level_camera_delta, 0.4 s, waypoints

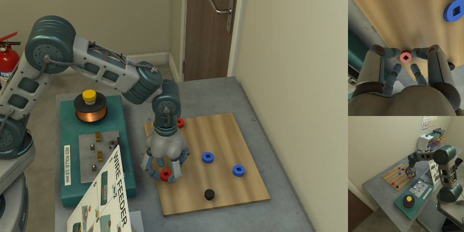R -3 914 781, 1 100 0, 47 -1 -88, 44, tips 0 -32 157, 31 0 158, 0 32 158, -31 0 158. Base. Camera 959, 1 67 74, 100 -2 0

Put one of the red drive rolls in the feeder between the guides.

R500514501501500501485t500508500i492500500m500491500r509500500 B500500500
